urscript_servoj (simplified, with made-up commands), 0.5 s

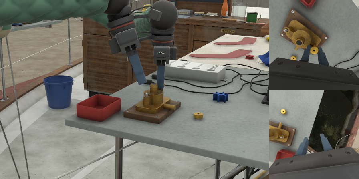R joints 70 52 -77 113 -121 80 37, 775 -212 163, 37 0 -93, 38 -91 15, 42. L joints 56 25 -64 98 -120 104 78, 758 40 81, 0 0 -100, -27 96 0, 25. Torso joints 771. Camera 1072 -1118 424, -31 90 -29, 94 33 2
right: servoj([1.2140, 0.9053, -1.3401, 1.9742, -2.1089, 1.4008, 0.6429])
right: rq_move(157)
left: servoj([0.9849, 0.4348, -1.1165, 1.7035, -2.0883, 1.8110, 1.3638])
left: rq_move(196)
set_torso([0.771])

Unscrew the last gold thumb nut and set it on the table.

left: servoj([0.8614, 0.3656, -0.9422, 1.7068, -2.2352, 1.9297, 2.4182])
left: rq_move(219)
